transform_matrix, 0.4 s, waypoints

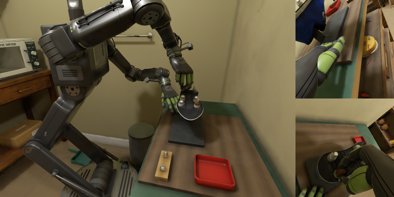R 490 -72 165, 0 0 -100, 46 -89 0, 4, tips 14 37 122, 26 60 125, 7 52 123, -9 40 63, -21 39 57. L 430 38 -4, 5 -15 -99, -30 94 -15, 29, tips 56 -104 74, 26 -141 101, 4 -154 102, -18 -144 99, -40 -123 85. Base. Camera 364 -771 400, -5 92 -38, 100 5 -2
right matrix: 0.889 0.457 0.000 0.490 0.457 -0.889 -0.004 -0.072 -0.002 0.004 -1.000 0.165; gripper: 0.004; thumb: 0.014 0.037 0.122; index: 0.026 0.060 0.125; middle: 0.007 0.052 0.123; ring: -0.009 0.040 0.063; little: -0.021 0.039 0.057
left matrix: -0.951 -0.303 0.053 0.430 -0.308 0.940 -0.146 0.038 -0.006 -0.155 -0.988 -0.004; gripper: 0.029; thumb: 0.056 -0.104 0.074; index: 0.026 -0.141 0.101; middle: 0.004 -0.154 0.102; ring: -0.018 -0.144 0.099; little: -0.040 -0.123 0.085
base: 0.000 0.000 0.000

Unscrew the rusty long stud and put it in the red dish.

right matrix: 0.506 0.863 0.000 0.493 0.863 -0.506 -0.002 -0.073 -0.001 0.001 -1.000 0.166; gripper: 0.000; thumb: 0.019 0.064 0.110; index: 0.020 0.038 0.117; middle: 0.005 0.041 0.118; ring: -0.010 0.040 0.058; little: -0.021 0.039 0.054
left matrix: -0.949 -0.315 0.011 0.427 -0.315 0.945 -0.085 0.043 0.016 -0.084 -0.996 -0.016; gripper: 0.013; thumb: 0.056 -0.104 0.075; index: 0.027 -0.143 0.097; middle: 0.004 -0.128 0.122; ring: -0.017 -0.144 0.099
